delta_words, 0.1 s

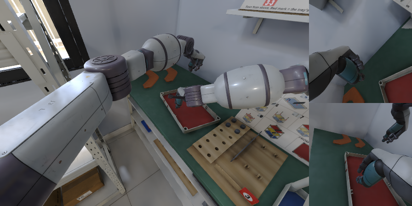R 145 508 554, -12 97 20, 18 -18 97, 13, tips 21 42 153, 30 75 154, 6 75 154. L 270 379 778, 4 93 37, -87 21 -45, 13, tips 21 -41 153, 34 -74 155, 9 -74 155. Base. Head -1 42. Camera 593, 0 67 74, 100 0 0

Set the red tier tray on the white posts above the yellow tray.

R right 17 down 1 near 30 tipnear 3 ccw 7 tipright 5 open 1t500499500i500501500m500501500 L right 12 down 48 near 8 cw 2 open 1t500501500i500499500m500499500 B500500500 E501500
